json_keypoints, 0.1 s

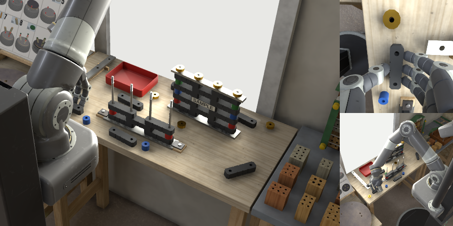R 438 288 865, 0 0 -100, 100 5 0, 24, tips 0 -25 176, 30 21 178, 0 22 178, -30 22 178. Base. Camera -554 -716 1975, 66 40 -63, 56 -83 6
{"arm": {"points": [438.2, 287.8, 985.3, 416.4, 286.6, 865.3, 459.9, 288.9, 865.2], "thumb": [0.0, -25.3, 175.6], "index": [30.3, 21.4, 178.4], "middle": [0.0, 21.5, 178.4], "ring": [-30.3, 22.3, 177.8]}, "base": [0.0, 0.0, 0.000]}

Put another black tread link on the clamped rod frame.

{"arm": {"points": [438.0, 287.7, 985.0, 424.3, 287.0, 865.0, 451.5, 288.4, 865.0], "thumb": [0.0, -14.3, 171.6], "index": [30.3, 15.4, 176.4], "middle": [0.0, 15.5, 176.4], "ring": [-30.3, 17.3, 175.8]}}
